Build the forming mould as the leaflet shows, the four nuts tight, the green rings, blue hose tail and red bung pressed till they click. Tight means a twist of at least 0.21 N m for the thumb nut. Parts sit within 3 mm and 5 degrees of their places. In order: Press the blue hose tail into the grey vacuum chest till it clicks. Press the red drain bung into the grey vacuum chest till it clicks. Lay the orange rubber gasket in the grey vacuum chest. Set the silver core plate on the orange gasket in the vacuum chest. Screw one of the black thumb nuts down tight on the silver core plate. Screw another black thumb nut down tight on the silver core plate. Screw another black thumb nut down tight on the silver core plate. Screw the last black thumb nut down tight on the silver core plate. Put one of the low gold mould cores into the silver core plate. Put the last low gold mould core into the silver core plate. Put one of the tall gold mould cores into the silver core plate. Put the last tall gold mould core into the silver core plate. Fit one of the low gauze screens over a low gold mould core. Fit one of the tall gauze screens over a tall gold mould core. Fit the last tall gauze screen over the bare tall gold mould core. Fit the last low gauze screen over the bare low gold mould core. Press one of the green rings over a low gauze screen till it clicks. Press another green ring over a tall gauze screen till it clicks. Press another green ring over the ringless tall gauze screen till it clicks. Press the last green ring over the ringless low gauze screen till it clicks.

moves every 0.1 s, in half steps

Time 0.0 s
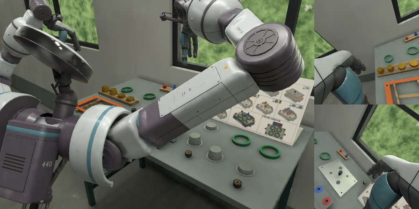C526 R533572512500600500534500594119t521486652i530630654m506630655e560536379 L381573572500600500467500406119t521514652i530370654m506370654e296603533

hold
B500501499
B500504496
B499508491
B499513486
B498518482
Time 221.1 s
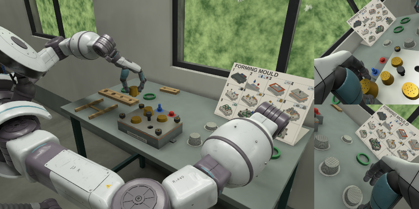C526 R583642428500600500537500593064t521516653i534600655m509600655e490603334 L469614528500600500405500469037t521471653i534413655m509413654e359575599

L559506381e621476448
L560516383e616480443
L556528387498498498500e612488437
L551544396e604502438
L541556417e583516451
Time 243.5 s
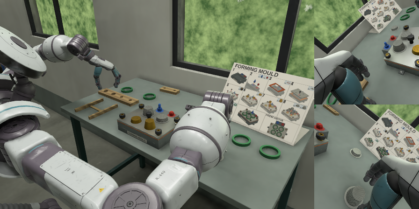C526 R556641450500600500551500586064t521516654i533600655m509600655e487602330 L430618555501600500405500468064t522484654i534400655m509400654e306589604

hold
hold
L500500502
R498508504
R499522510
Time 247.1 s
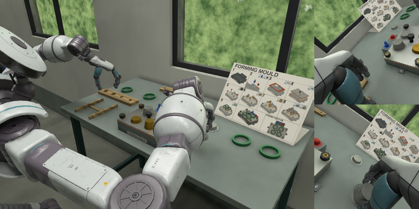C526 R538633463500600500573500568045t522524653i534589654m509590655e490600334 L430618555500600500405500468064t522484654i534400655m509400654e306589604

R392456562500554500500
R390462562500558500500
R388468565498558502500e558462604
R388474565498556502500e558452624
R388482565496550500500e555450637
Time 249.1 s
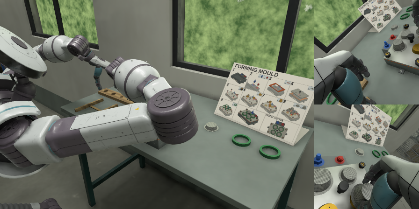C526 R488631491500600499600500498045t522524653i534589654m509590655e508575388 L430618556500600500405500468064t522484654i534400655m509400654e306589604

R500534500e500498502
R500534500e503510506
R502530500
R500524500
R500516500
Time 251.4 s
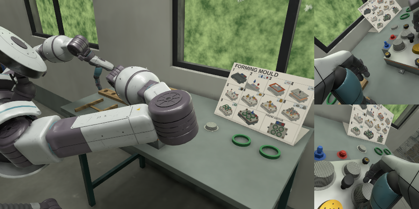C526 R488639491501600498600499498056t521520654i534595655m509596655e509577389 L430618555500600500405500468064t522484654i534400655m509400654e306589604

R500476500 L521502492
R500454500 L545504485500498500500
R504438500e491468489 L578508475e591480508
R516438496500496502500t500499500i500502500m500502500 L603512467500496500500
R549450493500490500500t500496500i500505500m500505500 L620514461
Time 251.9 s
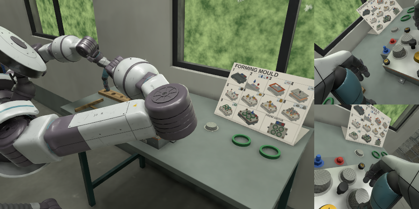C526 R489627491501600498600499499056t521520654i534596655m509596655e507571387 L444619551500600499406500466064t522484654i534400655m509400654e323586606

R583470487500484500500t500492500i500508500m500508500 L626516458502496500500e644488490
R613486482500476500500t500490500i500510500m500510500 L628514456502496500500e643484480
R628498478502470502500t500489500i500511500m500511500 L628514456500496498500e636488473
R634506477502464500500t500489500i500511500m500511500 L628514456500494498500e629490468
R637512479504460500500 L626518458500494498500
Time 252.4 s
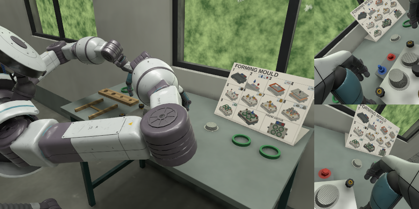C526 R516624487500600498598501521085t521506654i534611655m509611655e504579368 L476623540499600499407499463064t522484654i534400655m509400654e359582601

R637516479504456500500e482544428 L626518460502494498500
R637518479504454500500e481534438 L628518460502494498500
R635520479504452498500e487532457 L628518458502494498500e616500443
R635524479504450498500e493534471 L626522458500494498500e612508437
R637524479504452500500e498526486 L626516460502494496500e605504432
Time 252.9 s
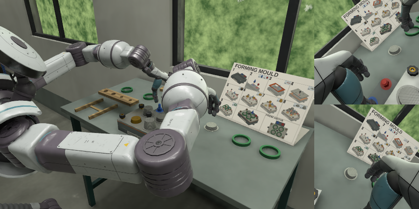C526 R550628482500600498581501559092t521502654i534614655m509614655e501587356 L509627530499600500409499458064t522484654i534400655m509400654e390582587

R634532477504456500500e504524504 L624524458502494498500e603516426
R635534481504462500500e512520521 L626522460502494496500e602510418
R629536482504468498500e518520534 L626524460500494496500e597514413
R615540483504474498500e519520540 L624528460e594520407
R595540488502480498500 L620530461502496498500e586522402
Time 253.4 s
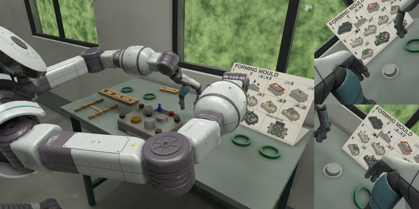C526 R583636477499600500558501581092t521502654i534614655m509614655e505592362 L540633519499600500411499454064t522484654i534400655m509400654e416586565

R563538491502486498500 L607532466e576524405
R536532496502490498500 L589532472502496496500e558524419
R516518496 L560530481e538520444
R504506502 L535526488
R498500502 L514514498
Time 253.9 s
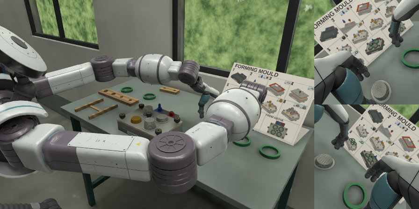C526 R593643475500600501552500586092t521502654i534614655m509614655e507595367 L560641513499600500413499452064t522484654i534400655m509400654e430591546

L504506502
hold
hold
hold
hold
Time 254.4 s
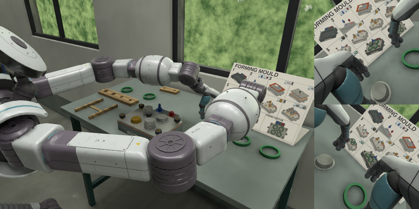C526 R592643476500600500552499586092t521502654i534614655m509614655e507595367 L561641513500600500413500452064t522484654i534400655m509400654e430592546

L506514495
L511528489
L514536482
L512534485
L507534491500500500500
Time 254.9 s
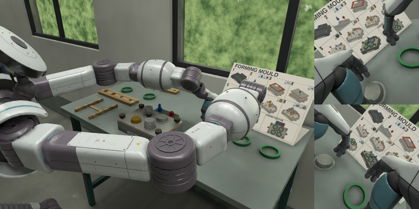C526 R592643476500600500552499586092t521502654i534614655m509614655e507595367 L563647510500600500413500452064t522484654i534400655m509400654e432596543

L504534496
L500532500
L500524500
L500514500e498500502
L500504500
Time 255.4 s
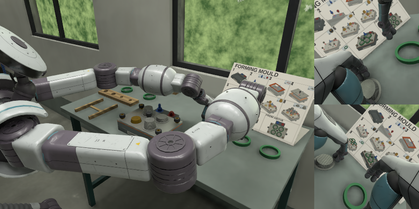C526 R592643476500600500552499586092t521502654i534614655m509614655e507595367 L564654510500600500412500452064t522484654i534400655m509400654e433599543

hold
L500498500t500498500i500502500m500502500
Lt500494500i500506500m500505500
Lt500491500i500509500m500508500
Lt499489500i500510500m500510500
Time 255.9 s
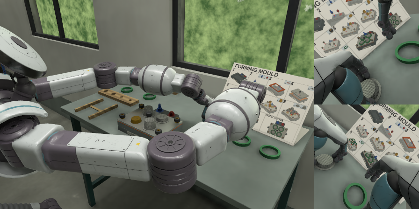C526 R592643476500600500552499586092t521502654i534614655m509614655e507595367 L564654510500600500412500452053t522479654i534405655m509405654e433599543

Lt499489500i500510500m500511500
Lt500499499i499502499m500501499
Lt501492498i499503499m500502498
Lt502485497i499505499m500504498
Lt502483497i499508499m500507499
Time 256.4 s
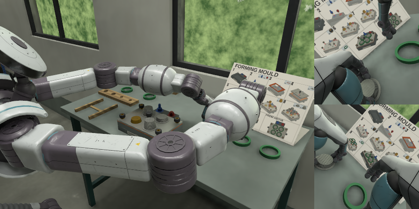C526 R592643476500600500552499586092t521502654i534614655m509614655e507595367 L564654510500600500412500452048t521476653i534408655m509408654e433599543

Lt502483497i499510498m500509498
hold
Lt501483497
hold
L500496500
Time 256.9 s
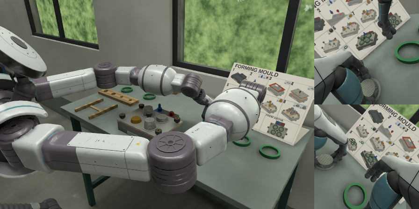C526 R592643476500600500552499586092t521502654i534614655m509614655e507595367 L564654510500600500412500452046t522476653i534409655m509409654e433599543

L500480500
L496462500
L478442498500494500500
L451434497500486500500e479452530
L423426496500478500500
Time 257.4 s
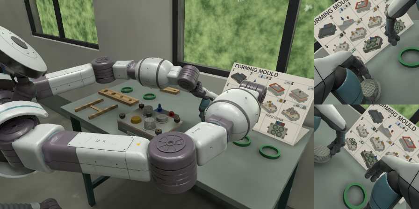C526 R592643476500600501552499586092t521502654i534614655m509614655e507595367 L557642509501600500416501446046t522476653i534409655m509409654e431593546

L403428497498474502500
L391432496498470502500e457444551
L385438497500466504500
L383444495500460504500
L381450493499456506500e469458526
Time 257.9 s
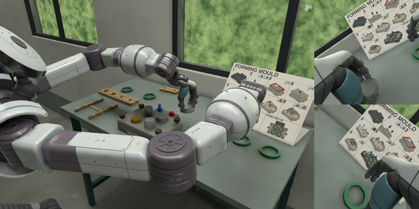C526 R592643476500600501552499586092t521502654i534614655m509614655e507595367 L529626508502600500435501424046t522476653i534409655m509409654e420580559

L381454493499454506500e468454522
L379456493501454506500e465420508
L377462493501454506500e454392501
L372470492501456506500e454404501
L370482492501458506500e452418503
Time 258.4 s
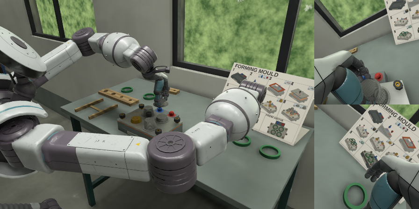C526 R592643475500600501552499586092t521502654i534614655m509614655e507595367 L497617506502600500470501405046t522476653i534409655m509409654e409560563

L373498494501462506500e457442509
L383522497501466506500e468472516
L399544495498472504500e475480511
L427560496498478504500e486480500
L455562497498482504500e499492494
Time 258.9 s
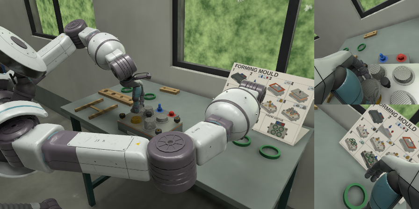C526 R592643476500600500552499586092t521502654i534614655m509614655e507595367 L472626505502600500494500400046t522476653i534409655m509409654e400551565

L480554498501488506500
L494540501500492504500
L498520500
L498506500
hold
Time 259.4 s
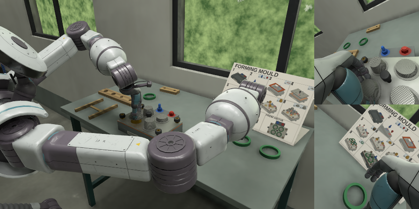C526 R592643476500600500552499586092t521502654i534614655m509614655e507595367 L471633505500600500499500400046t522476653i534409655m509409654e402553565

L500500500
hold
hold
hold
L502500500
hold
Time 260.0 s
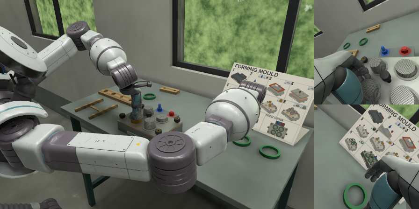C526 R592643476500600500552499586092t521502654i534614655m509614655e507595367 L471633505500600500499500400046t522476653i534409655m509409654e402553565

hold
L500502500
hold
L498506502
L497512508502500500500
L497522510504500500500
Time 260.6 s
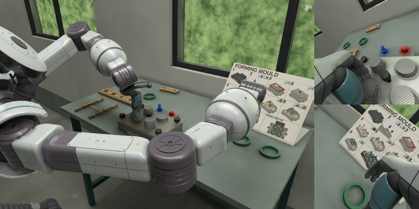C526 R592643476500600501552499586092t521502654i534614655m509614655e507595367 L471634506500600501499501400046t522476653i534409655m509409654e402554565

L499526506
L500524500
L500518498
L500512500
hold
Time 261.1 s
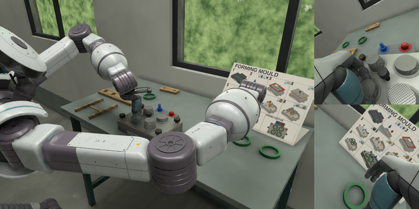C526 R592643476500600500552499586092t521502654i534614655m509614655e507595367 L471639506500600502499502400046t522476653i534410654m509409654e404556565

hold
hold
R499516506 Lt502487498i499507499m500506498
R497530512 Lt501496500i500502500m500502500
R496540517 Lt500501500i500499500m500499500
R496538515
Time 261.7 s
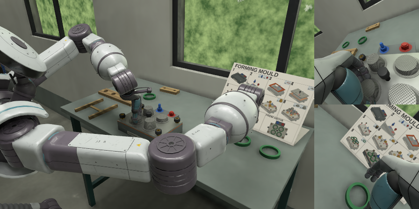C526 R592648478500600500552500586092t521502654i534614655m509614655e507597368 L471639507500600502499502400048t522478653i535409655m509408654e404556565

R497540510 Li500499500m500499500
R498538504 L500500500t500500499i500499500m500499500
R500530500500500500500e500502500 L500484500t500502500i500497500m500497500
R500524498 L500466500t500503500i500496500m500496500
R500512500 L500448500m500497500
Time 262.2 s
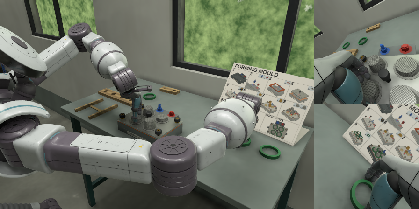C526 R591656479500600500552500586092t521502654i534614655m509614655e507599368 L471636507500600502499502400054t522480653i535406655m509405654e403555565

L498446500t500501500m500499500e483472496
L500452500i499499500e485472494
L502466500t500499500e489480495
L502482500
hold
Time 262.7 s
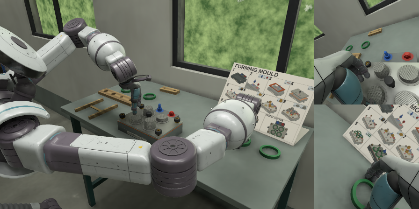C526 R591657479500600500552500586092t521502654i534614655m509614655e507600368 L471626507500600502499502400056t522481653i534404655m509404654e400549564

hold
Ri500498500m500499500
Rt500504500i500495500m500495500
Rt500507500i500492500m500492500
Rt500510500i500490500m500490500
Rt500510500i500489500m500489500
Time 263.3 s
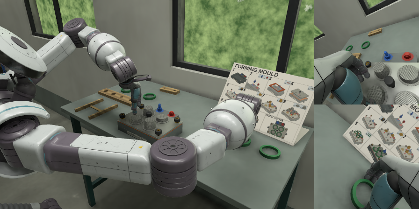C526 R591657479500600500552500586078t521508654i534606655m509607655e507600368 L471626507500600502499502400056t522480653i534404655m509404654e400549564

Rt500499499i500495500m500489499
Rt501512500i499495500m500495499
Rt502529498i499490499m499491497
Rt503542494i499485498m499486496
Rt502539494i499483498m499484496
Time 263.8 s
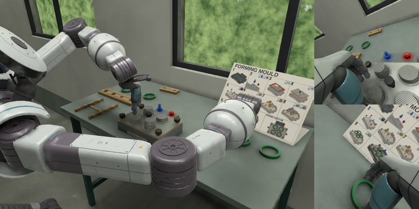C526 R591657479500600500552500586073t522510653i534603655m509604654e507600368 L471626507500600502499502400056t522480653i534404655m509404654e400549564

Rt502540494i498479498m500480496
Rm500479496
hold
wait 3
L498498500
hold
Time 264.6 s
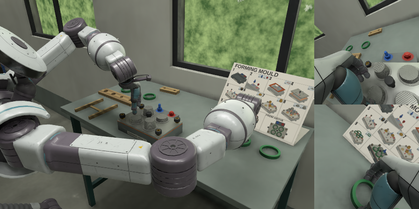C526 R591657479500600500552500586073t522510653i534603655m509604654e507600368 L470626507500600502499502400056t522480653i534404655m509404654e400549564

hold
hold
R500480500 L502502520500504500500t500502500i500498500m500498500
R496458500 L505504544500508500500t500505500i500495500m500495500
R477436509500496500500 L506504576500514498500t500509500i500492500m500492500
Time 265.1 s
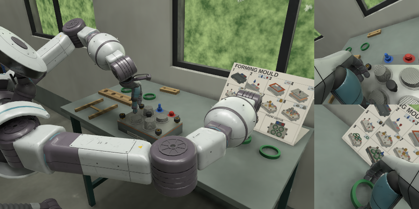C526 R591652479500600500552500586073t521510653i534603655m509604654e507599368 L471626512500600502495502400062t521483653i534400655m509400654e397550567

R450428518498492500500e495472489 L507504600500520498500t500511500i500490500m500490500e435516564
R420428527498488500500e492470481 L509506618500528498500t500511500i500489500m500489500e419516569
R397438533500484500500e489474475 L510508624500532498500t500510500i500490500m500490500
R385454537500480502500 L510508626500538498500
R381462537500478502500 L512508625500540498500t500503500
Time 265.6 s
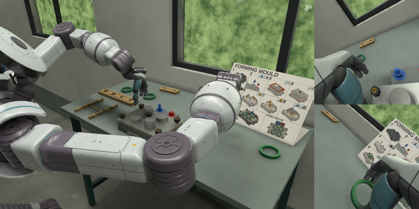C526 R568636486501600500540499592073t521510653i534603655m509604654e505593363 L474628542500600501468501405091t521498653i534386655m509386654e378556584

R380468539498476502500 L512510627500544498500e397540566
R378474540498476502500 L510512628500546498500e396538558
R376478540500474502500 L510512628500548496500e399544551
R376482540500474502500 L510512626500546496500e406548545
R376486540500476504500 L510516626500544496500e420552537
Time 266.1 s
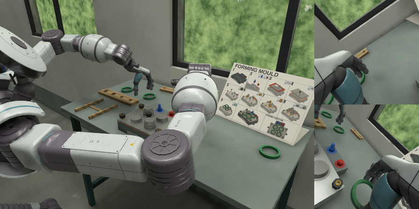C526 R536630496501600500519500598073t521510653i534603655m509604654e504591362 L476631573499600500434500425092t521498653i534386655m509386654e354566598

R376492542500478504500 L512516627500540496500e431548530
R380498539500480502500 L512520625500536496500e444548524
R386502539498484502500 L511524620502530496500e458544519
R403508533498488502500 L510528606502524498500e473536513
R422516525500490502500 L507528586500518498500e487532509
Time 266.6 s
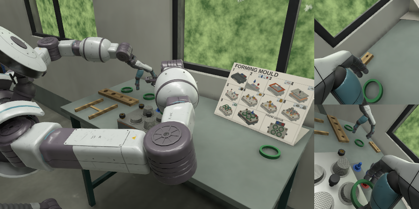C526 R508630506501600499505501600073t521510653i534603655m509604654e506588367 L479637603499600500416499446092t521498653i534386655m509386654e342577603

R449522516500492502500 L506528556500512498500e491526507
R471522509 L503524532502508498500e494518505
R488514503500498502500 L501516512502504498500e494510503
L500506504e496500500
Rt501540493m500480496 Le498500500
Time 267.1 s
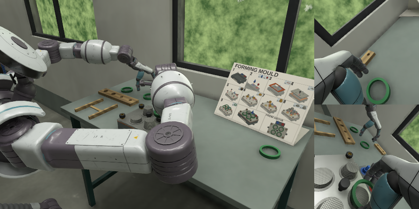C526 R502633507500600500502500600073t521510653i534603655m509604654e506589368 L480641609500600500413500451092t521498653i534386655m509386654e341581604

hold
hold
R500514500500500504500
R498528500501500506500
R498538498
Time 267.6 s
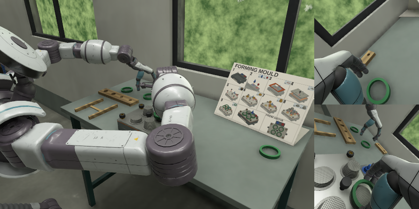C526 R502637507497600500502500600073t520510653i534603655m509604654e507591368 L480641609500600500413500451092t521498653i534386655m509386654e341581604

R498534500e502506498
R500528500
R500520500
hold
R500510500t504540493
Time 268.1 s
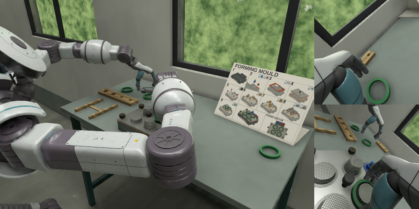C526 R502641507498600500502500600073t520510653i534603655m509604654e507592368 L480641608500600500413500451092t521498653i534386655m509386654e341581604

R500510500
hold
R502500500500500500500
hold
R500502502
hold
R500500500
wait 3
Rt504538495i498481498m499481497 L502502500
Rt502518499i499491499m500491499 L508516497
Rt500500499i500500501m500499500 L514530496
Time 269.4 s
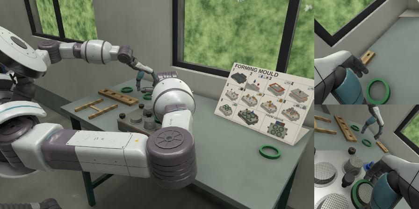C526 R502641507498600500502500600073t520510653i534603655m509604655e507592368 L480642608500600500413500451092t521498653i534386655m509386654e341581604

Rt500499500i500501500m500501500 L517540494
L517540494
Rt500500501i500501500m500501500 L510540495
R500498500i500501500m500501500 L504538498e506512501
R500490500498500500500t500496500i500505500m500505500 L500534500e504510504
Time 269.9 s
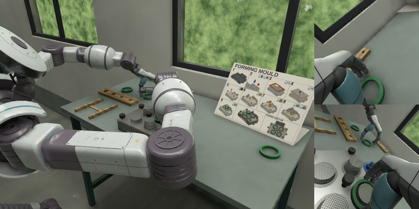C526 R502641507498600500502500600079t520507653i534605655m509606655e506592368 L483652607500600500413500451092t521498653i534386655m509386654e345586604

R500478500t501497500m500506500 L500524500e502506502
R498462498t501499500m500503500
R498448498t501501500m500499500
R500454498i499500500
R500466500t500502500 L500500500
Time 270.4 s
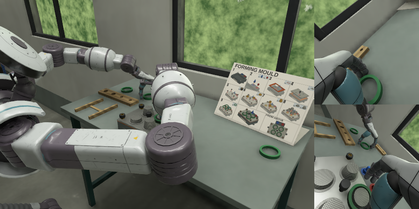C526 R502632507498600500502500600084t521505653i534610655m509610655e506589368 L483655607500600500413500451092t521498653i534386655m509386654e345587604

hold
R500494502t500501500
hold
Lt500496500i500503500m500504500
Lt500493500i500507500m500507500
